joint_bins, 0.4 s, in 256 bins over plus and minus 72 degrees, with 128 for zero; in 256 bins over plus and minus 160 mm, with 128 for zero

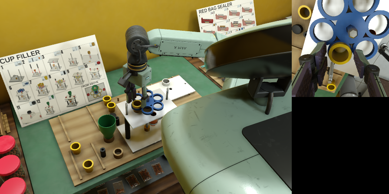R joints 53 113 -65 120 -57 98 -45, 569 91 212, 0 0 -100, -87 -50 0, 44. Torso joints 616. Base. Camera -91 338 864, 68 -29 -67, -38 -93 2

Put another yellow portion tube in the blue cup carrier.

114 128 124 107 122 136 103 115 128 128 128 128
